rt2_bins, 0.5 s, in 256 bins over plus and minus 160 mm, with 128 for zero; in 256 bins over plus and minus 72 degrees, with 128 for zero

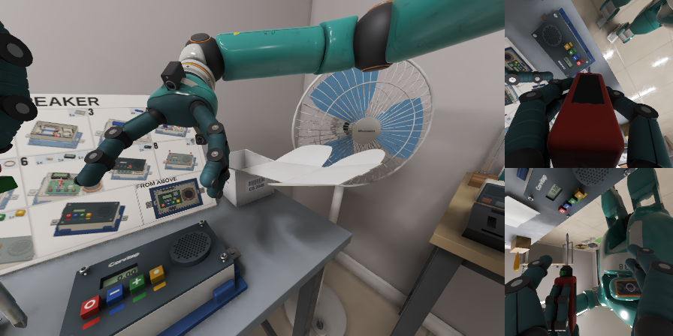R 352 -108 184, -51 64 -58, -78 -62 -1, 111, tips 0 -65 146, 12 64 147, -12 64 147. L 343 -3 241, 2 1 -100, -67 74 0, 35, tips 0 26 145, 12 -26 146, -12 -27 147. Base. Head -46 22. Camera 173 -67 254, 64 -67 -37, -72 -69 0

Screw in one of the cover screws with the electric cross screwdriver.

0 128 128 128 128 128 128 29 128 128 128 128 128 128 128 128 128 127 123 115 128 127 125 214 128 128 128 128 128 128 128 128 128 128 128 128 128 128
